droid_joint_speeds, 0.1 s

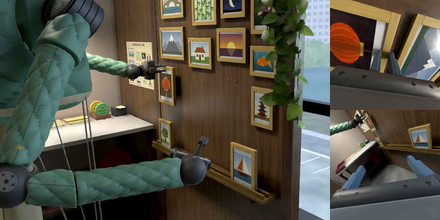R joints -40 16 30 120 -69 67 -71, 370 -403 308, 63 76 -17, 71 -64 -30, 110. L joints 56 65 -79 100 -45 -34 32, 907 439 507, 99 -12 0, 0 0 100, 18. Torso joints 931. Base. Camera -427 -1338 765, 58 78 -23, 79 -61 -5

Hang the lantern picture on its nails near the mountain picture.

[0.00, 0.00, 0.00, 0.00, 0.00, 0.00, 0.00, 0.00, 0.01, 0.00, 0.03, -0.05, -0.02, 0.06, 0.03, 1.00, 0.000, 0.000, 0.000, 0.00]
